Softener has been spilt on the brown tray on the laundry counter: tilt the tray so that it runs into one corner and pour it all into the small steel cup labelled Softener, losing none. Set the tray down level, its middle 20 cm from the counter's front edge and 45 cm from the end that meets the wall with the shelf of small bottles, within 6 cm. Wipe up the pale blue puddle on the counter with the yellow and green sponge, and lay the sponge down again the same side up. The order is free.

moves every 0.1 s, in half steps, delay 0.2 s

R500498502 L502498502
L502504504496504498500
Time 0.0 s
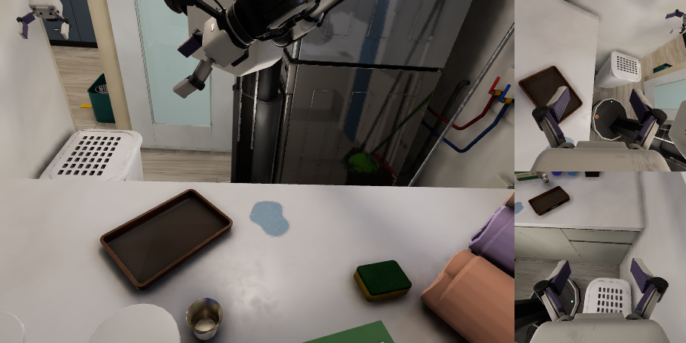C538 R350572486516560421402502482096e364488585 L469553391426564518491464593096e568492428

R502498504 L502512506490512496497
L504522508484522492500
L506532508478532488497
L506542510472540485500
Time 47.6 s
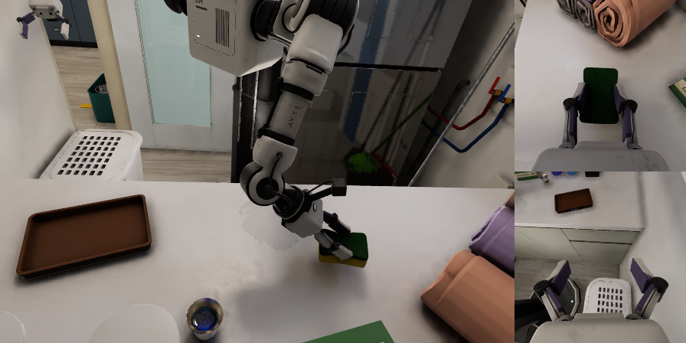C538 R350572486516560422402502482096e364488585 L553619352581559493485510402046e532525399

L498498506
hold
hold
hold
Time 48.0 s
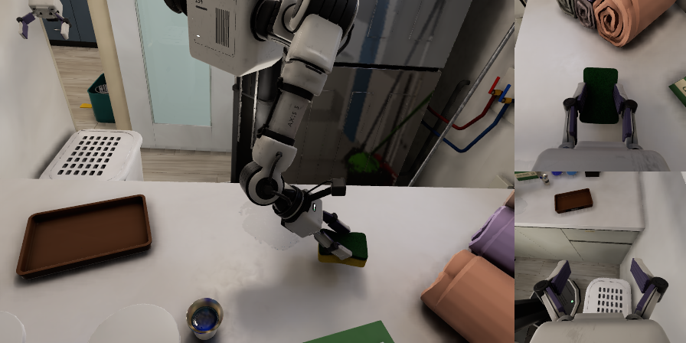C538 R350572486516560422402502482096e364488585 L553619352581559493485510402046e531525399

L516494494500490498500
L532492485500480498500
L551498475498470500500
L565506471494462506500
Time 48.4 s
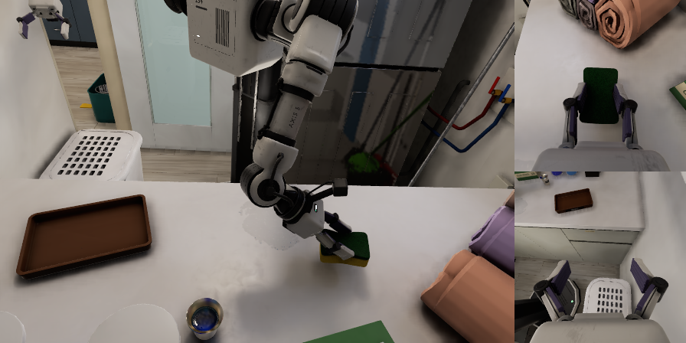C538 R350572486516560422402502482096e364488585 L556618350581558499491510401046e532527398

L575518469488460514500
L575526473484464518500
L556534481484474514500
L532538491488486508500
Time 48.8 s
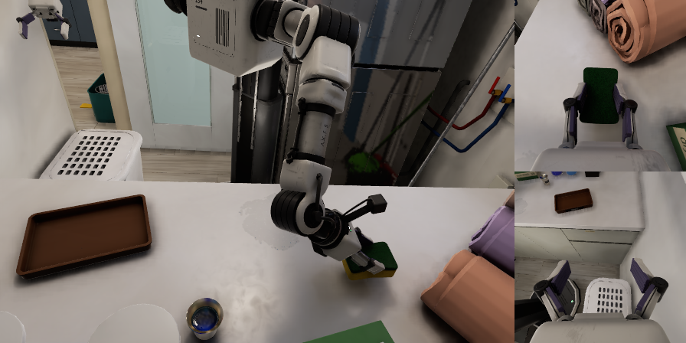C538 R350572486516560422402502482096e364488586 L569622344574565516518504402046e536537397

L512536498
L502530502
L500516504
hold
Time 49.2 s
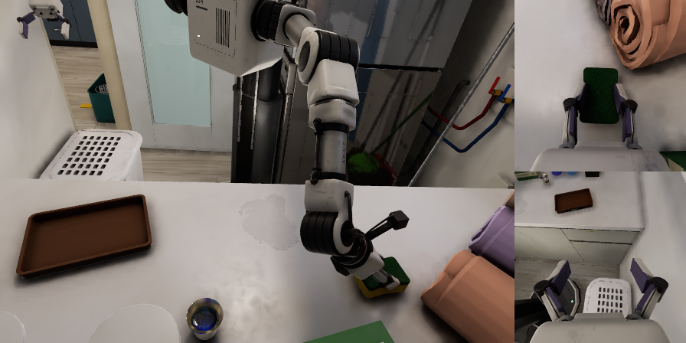C538 R350572486516560422402502482096e364488585 L574630342571568518524500403046e536545396

hold
L502498502500500500540
L500498502500498500540
L500498502500500500540
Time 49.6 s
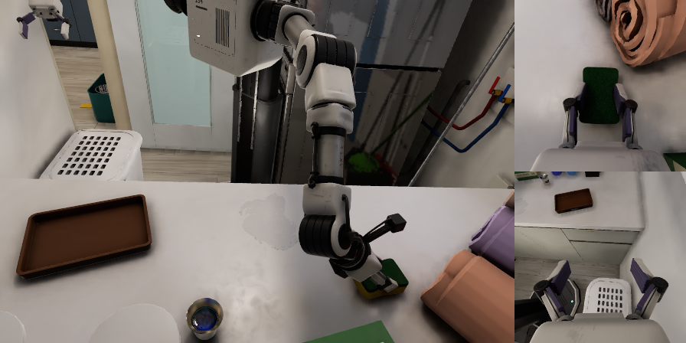C538 R350572486516560422402502482096e364488585 L574630342571568518524500403052e536546396

L500498504500500500522
hold
hold
L500494504
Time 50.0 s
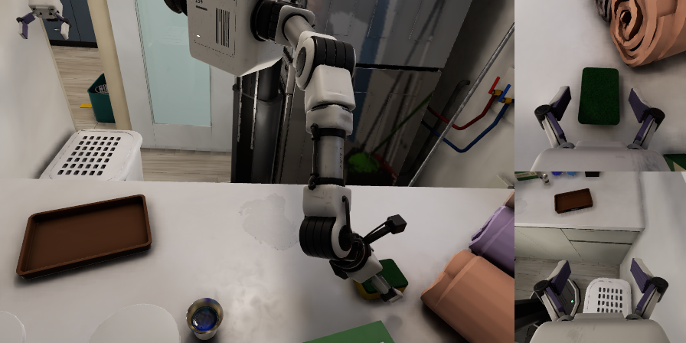C538 R350572486516560422402502482096e364488585 L574631342571568518524501403093e536547396

L500480502
L498462504498500500503
L496440508
L492426516
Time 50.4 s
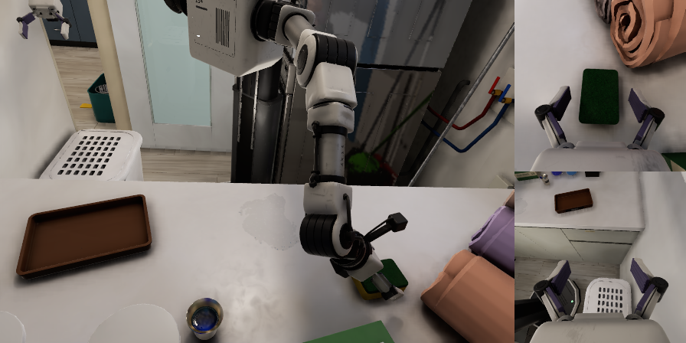C538 R350572486516560422402502482096e364488585 L574627342571568518524500403096e537543396

L481416532
L473412549502498498500
L473414559
L479422562
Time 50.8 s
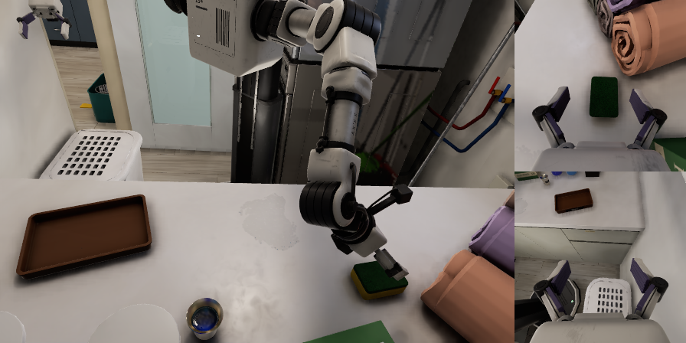C538 R350572486516560422402502482096e364488585 L570611347571569517524499403096e546527400

L485436556
L491450548502498500500
L495464534
L498476524
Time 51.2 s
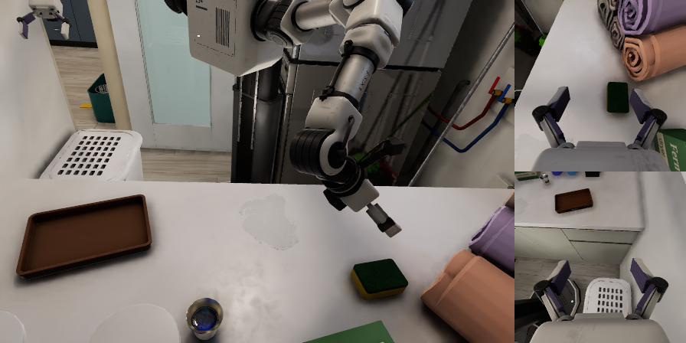C538 R350572486516560422402502482096e364488585 L567598358571569517524499403096e558517407

hold
hold
hold
L502496504500500500500
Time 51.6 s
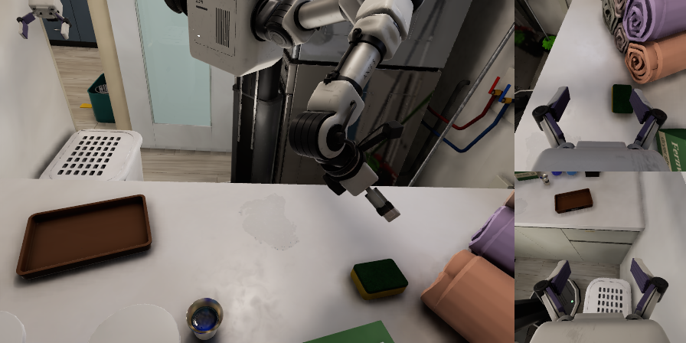C538 R350572486516560422402502482096e364488585 L566596360571568518525500403096e561516409

hold
hold
L500498504
hold
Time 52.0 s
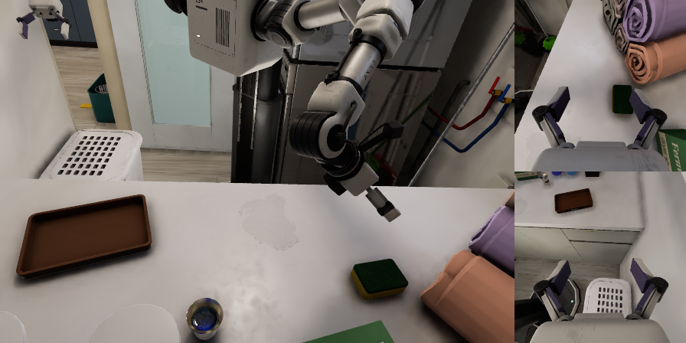C538 R350572486516560422402502482096e364488585 L566595360571568518524500403096e561516409

hold
hold
hold
hold
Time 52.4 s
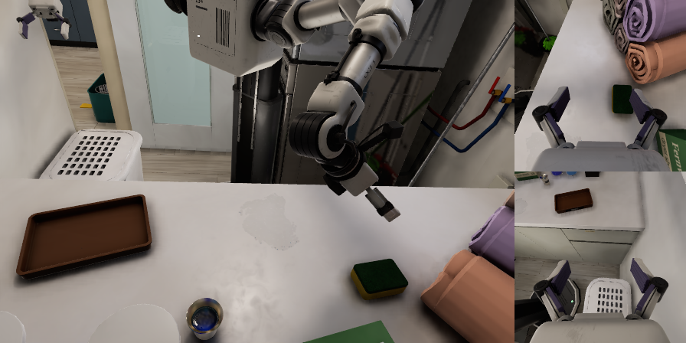C538 R350572486516560422402502482096e364488585 L566595360571568518525500403096e561516409

hold
hold
hold
hold
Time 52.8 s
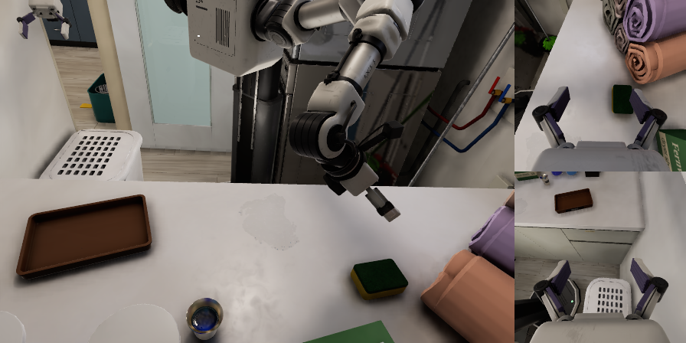C538 R350572486516560422402502482096e364488585 L566595360571568518525500403096e561516409

done
